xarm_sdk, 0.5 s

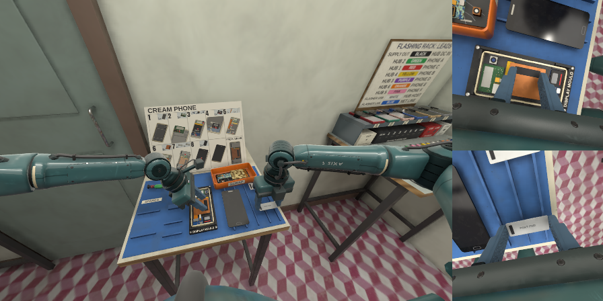R 399 -211 34, -1 0 -100, 3 -100 0, 65. L 446 8 35, 1 -49 -87, -100 -2 0, 35. Base. Camera 116 -16 478, 80 -14 -58, -18 -98 0
right.set_servo_cartesian([399.0, -211.0, 33.5, -179.7, 0.3, 1.5])
right.set_gripper_position(500)
left.set_servo_cartesian([446.2, 8.2, 34.6, -180.0, -29.5, -88.6])
left.set_gripper_position(274)
base.move(0.0, 0.0, 0.0)

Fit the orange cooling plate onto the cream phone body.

right.set_servo_cartesian([397.8, -134.1, 44.6, -179.8, 0.3, 1.5])
right.set_gripper_position(490)
left.set_servo_cartesian([433.5, 71.3, 59.9, -180.0, -29.5, -88.6])
left.set_gripper_position(617)
